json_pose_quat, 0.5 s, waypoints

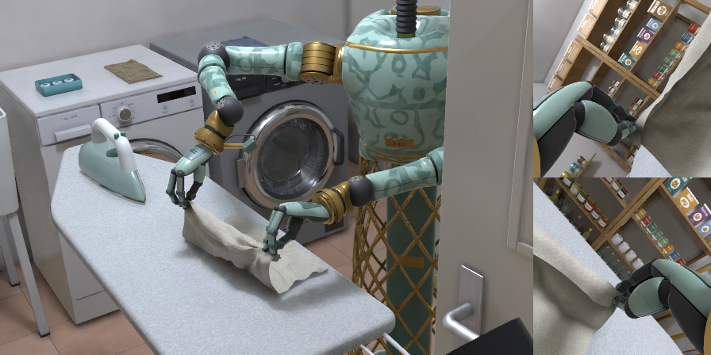R 420 -373 977, 16 -10 -98, 81 -55 19, 0, tips 12 41 101, 18 46 105, 4 47 103. L 550 -158 977, 64 -38 -67, -48 48 -73, 0, tips 15 -32 103, 18 -42 105, 4 -34 103. Camera 1613 223 1642, -85 -30 -42, -31 95 -6
{"right": {"position": [0.420, -0.373, 0.977], "rotation": [0.082, 0.879, 0.468, 0.050], "gripper": 0.000, "thumb": [0.012, 0.041, 0.101], "index": [0.018, 0.046, 0.105], "middle": [0.004, 0.047, 0.103]}, "left": {"position": [0.550, -0.158, 0.977], "rotation": [0.230, -0.382, 0.830, -0.335], "gripper": 0.000, "thumb": [0.015, -0.032, 0.103], "index": [0.018, -0.042, 0.105], "middle": [0.004, -0.034, 0.103]}}

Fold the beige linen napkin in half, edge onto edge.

{"right": {"position": [0.381, -0.350, 0.962], "rotation": [0.033, 0.882, 0.470, 0.018], "thumb": [0.017, 0.063, 0.088], "index": [0.016, 0.025, 0.094], "middle": [0.004, 0.041, 0.100]}, "left": {"position": [0.521, -0.139, 0.961], "rotation": [0.147, -0.416, 0.871, -0.218], "thumb": [0.017, -0.057, 0.090], "index": [0.015, -0.021, 0.094], "middle": [0.005, -0.027, 0.098]}}
